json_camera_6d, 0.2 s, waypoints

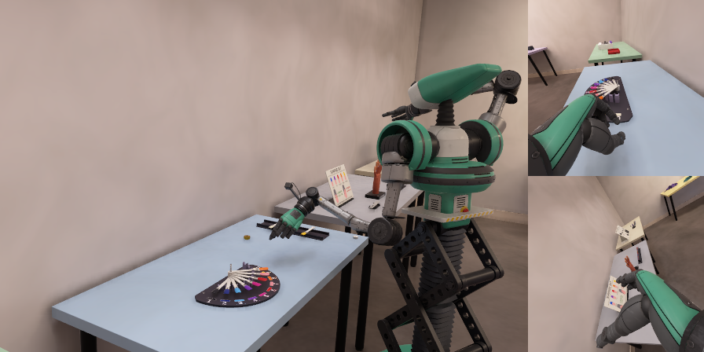R 589 -281 2138, -78 20 59, 60 -2 80, 96, tips 15 -12 123, 21 106 124, 4 106 125, -13 107 122, -28 104 102. L 35 229 1731, -59 77 24, 31 -6 95, 6, tips 15 -32 124, 16 -62 125, 6 -43 75, -10 -40 66, -22 -39 59. Base. Camera 677, 4 -98 -20
{"right": {"position": [0.589, -0.281, 2.138], "rotation": [-0.167, -0.981, 0.103, 0.597, -0.018, 0.802], "gripper": 0.096, "thumb": [0.015, -0.012, 0.123], "index": [0.021, 0.106, 0.124], "middle": [0.004, 0.106, 0.125], "ring": [-0.013, 0.107, 0.122], "little": [-0.028, 0.104, 0.102]}, "left": {"position": [0.035, 0.229, 1.731], "rotation": [-0.747, -0.631, 0.208, 0.313, -0.058, 0.948], "gripper": 0.006, "thumb": [0.015, -0.032, 0.124], "index": [0.016, -0.062, 0.125], "middle": [0.006, -0.043, 0.075], "ring": [-0.010, -0.040, 0.066], "little": [-0.022, -0.039, 0.059]}, "base": [0.000, 0.000, 0.000]}

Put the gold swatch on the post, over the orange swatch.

{"right": {"position": [0.590, -0.280, 2.139], "rotation": [-0.168, -0.980, 0.105, 0.596, -0.017, 0.803], "gripper": 0.096, "thumb": [0.015, -0.012, 0.123], "index": [0.021, 0.106, 0.124], "middle": [0.004, 0.106, 0.125], "ring": [-0.013, 0.107, 0.122], "little": [-0.028, 0.104, 0.102]}, "left": {"position": [0.066, 0.219, 1.795], "rotation": [-0.636, -0.665, 0.391, 0.555, -0.043, 0.831], "gripper": 0.006, "thumb": [0.015, -0.031, 0.124], "index": [0.016, -0.063, 0.125], "middle": [0.006, -0.043, 0.075], "ring": [-0.010, -0.040, 0.066], "little": [-0.021, -0.039, 0.059]}, "base": [0.000, 0.000, 0.000]}
